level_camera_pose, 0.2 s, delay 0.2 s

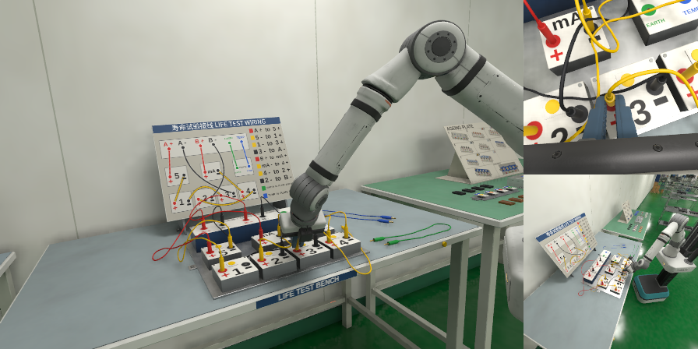R 77 351 804, -9 80 60, 99 -1 15, 10. Base. Camera 421, -1 19 98, 100 7 0
R519588451491580560599499515010 B500500500

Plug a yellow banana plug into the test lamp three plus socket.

R519590451492580559599499515000
